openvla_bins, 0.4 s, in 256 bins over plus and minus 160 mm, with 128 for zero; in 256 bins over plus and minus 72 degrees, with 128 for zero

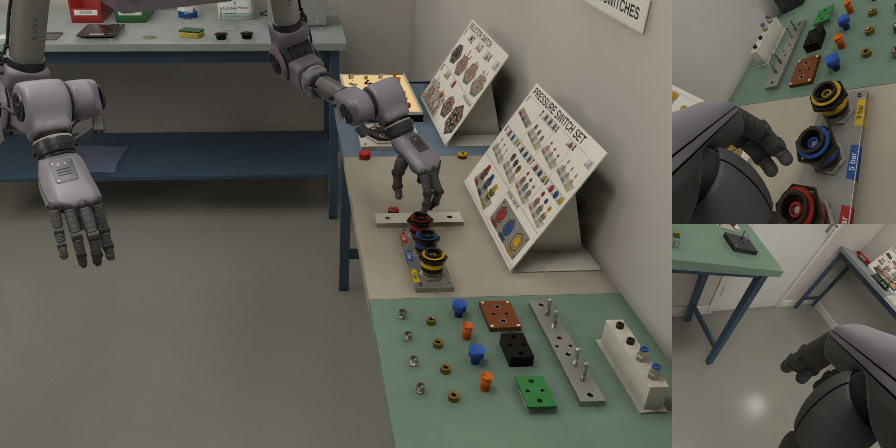R -390 24 1114, -1 87 49, 56 41 -72, 96, tips 15 -12 123, 26 105 124, 5 106 125, -16 106 122, -40 102 103. L 163 -52 1483, -1 87 49, -71 -35 61, 60, tips 15 -9 125, 24 -85 126, 5 -84 126, -11 -40 66, -27 -38 59. Base. Camera 781, 1 -87 -49

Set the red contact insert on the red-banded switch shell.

128 128 128 128 128 128 255 128 128 128 128 128 128 128 128 128 128 128 128 128 128 128 113 106 198 128 80 101 161 128 128 128 128 128 128 128 128 128 128 128 128 128 128 128 128 128 128
